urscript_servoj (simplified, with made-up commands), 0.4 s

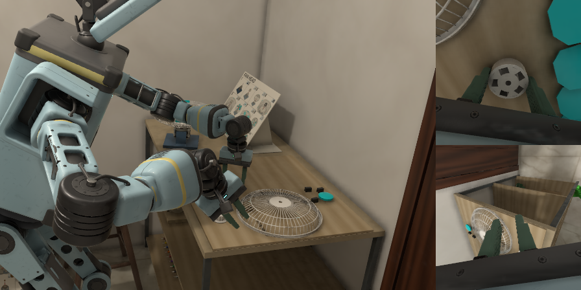R joints 83 75 -72 130 55 -56 127, 477 -291 173, 56 22 -80, -72 -33 -60, 23. L joints 77 28 -61 79 57 -92 -69, 554 200 31, 0 0 -100, -94 35 0, 57. Torso joints 438. Base. Camera 262 -1235 754, 14 92 -37, 99 -13 7
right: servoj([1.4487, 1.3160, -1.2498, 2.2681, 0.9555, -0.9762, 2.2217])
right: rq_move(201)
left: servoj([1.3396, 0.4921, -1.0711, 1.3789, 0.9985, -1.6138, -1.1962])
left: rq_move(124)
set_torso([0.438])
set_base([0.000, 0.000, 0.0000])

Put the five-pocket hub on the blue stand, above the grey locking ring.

left: servoj([1.3765, 0.5213, -1.0420, 1.4495, 1.0357, -1.6907, -1.1722])
left: rq_move(147)
set_base([0.000, 0.000, -0.0001])
